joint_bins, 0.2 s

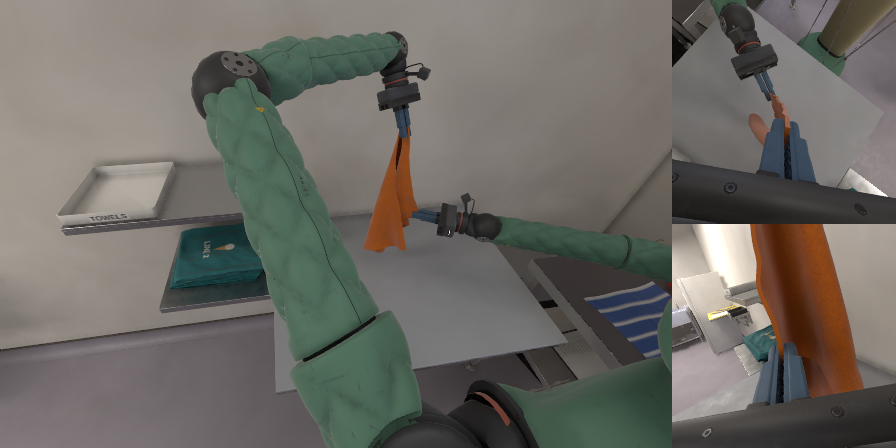R joints 62 49 -80 114 -138 -2 26, 756 -11 326, 42 91 -3, 91 -42 -1, 3. L joints 120 25 -115 79 145 -92 74, 814 52 578, -41 -23 -88, -48 88 0, 3. Torso joints 830. Base. Camera 31 334 966, 73 -9 -67, -10 -99 2

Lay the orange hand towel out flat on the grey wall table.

114 132 150 136 128 154 128 0 127 128 128 125 129 131 132 0 128 128 128 128
